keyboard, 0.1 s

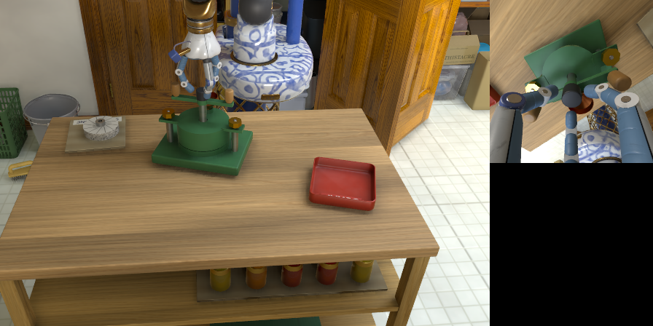R -93 570 1092, 1 100 0, -39 0 92, 43, tips 0 -30 147, 25 14 146, -25 14 146. Base. Camera 761, 1 59 81, 100 -2 0

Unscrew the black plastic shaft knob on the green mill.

> f2 x6 thumb 0 4 0 index -4 -2 0 middle 4 -2 0
